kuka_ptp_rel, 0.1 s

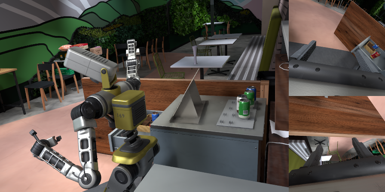R joints 113 58 -22 18 2 -84 2, 385 -801 559, 28 -51 -81, 88 48 -1, 81. L joints -26 24 32 135 92 -70 145, 337 230 321, 60 -73 -33, -69 -68 25, 110. Torso joints 368. Base. Camera -804 1055 950, 49 -81 -31, -87 -49 -10

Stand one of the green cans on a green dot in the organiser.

R: PTP_REL {A1 0.06, A2 -0.02, A3 -0.03, A4 -0.12, A5 -0.04, A6 0.07, A7 -0.01}
L: PTP_REL {A1 0.05, A2 0.03, A3 -0.05, A4 -0.05, A5 -0.03, A6 0.01, A7 0.02}
SET_base({forward -0.6, left 0.0, turn_left -2.45})
